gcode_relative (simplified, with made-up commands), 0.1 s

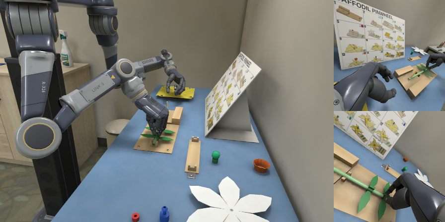R 391 -105 819, 0 0 -100, 100 -8 0, 0, tips 15 38 124, 17 54 126, 7 45 63, -10 43 56, -22 42 51. L 391 252 856, -21 -76 -62, -97 26 0, 26, tips 15 -26 125, 24 -68 125, 6 -67 125, -10 -41 66, -21 -39 60. Base. Camera 525 -747 1182, -14 91 -39, 99 17 3

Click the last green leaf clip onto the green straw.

T1 G91 G1 X0.4 Y0.2 Z-3.4 A0.0 B0.0 C0.0 S0.3
T2 G91 G1 X-0.4 Y0.1 Z0.2 A0.0 B0.0 C0.0 S25.2
